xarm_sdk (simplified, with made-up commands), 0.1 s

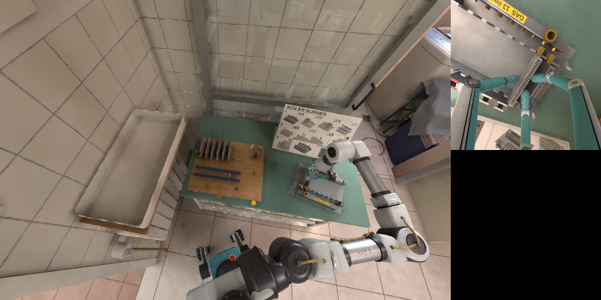R 312 -613 77, -1 0 -100, 72 69 -1, 27, tips 0 -20 200, 17 9 199, -17 9 199. Base. Camera 156 -37 991, 47 -18 -86, -36 -93 -1
arm.set_servo_cartesian([312.1, -613.3, 76.6, -179.6, -0.2, 133.9])
arm.set_gripper_position(129)
arm.move_thumb(0.0, -20.3, 199.8)
arm.move_index(17.4, 9.1, 199.3)
arm.move_middle(-16.9, 8.8, 199.2)
base.move(0.0, 0.0, 0.0)

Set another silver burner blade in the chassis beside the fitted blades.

arm.set_servo_cartesian([321.7, -603.3, 104.8, -179.6, -0.2, 134.0])
arm.set_gripper_position(152)
arm.move_thumb(0.0, -20.3, 199.4)
arm.move_index(19.4, 11.1, 200.0)
arm.move_middle(-19.9, 11.3, 200.2)
base.move(0.1, 0.2, 0.0)
